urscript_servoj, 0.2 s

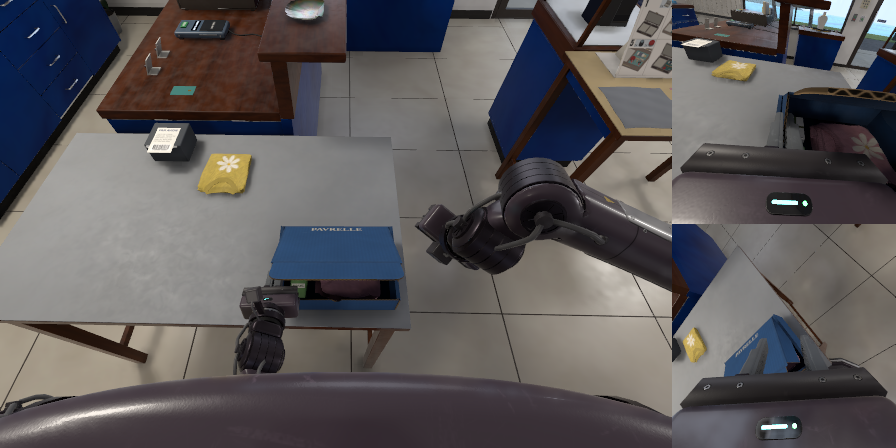R joints 45 59 -59 132 -81 -51 7, 431 -189 273, 54 1 -84, -53 -78 -34, 47. L joints 4 36 -80 99 69 -21 -148, 426 133 134, 95 1 -32, 2 -100 4, 3. Torso joints 915. Base. Head 0 57. Camera 124 -1 792, 54 0 -84, 0 -100 0
servoj([0.7925, 1.0217, -1.0221, 2.3108, -1.4092, -0.8895, 0.1259]) # right
rq_move(147) # right
servoj([0.0702, 0.6263, -1.3905, 1.7214, 1.2123, -0.3746, -2.5835]) # left
rq_move(249) # left
set_torso([0.915])
set_base([0.000, 0.000, 0.0000])
set_head([-0.0015, 0.9996])

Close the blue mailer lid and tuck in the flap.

servoj([1.1062, 0.9954, -1.3065, 2.2945, -1.4551, -0.7762, 0.3863]) # right
rq_move(133) # right
servoj([0.0643, 0.6272, -1.3826, 1.7261, 1.2089, -0.3726, -2.5849]) # left
rq_move(246) # left
set_torso([0.913])
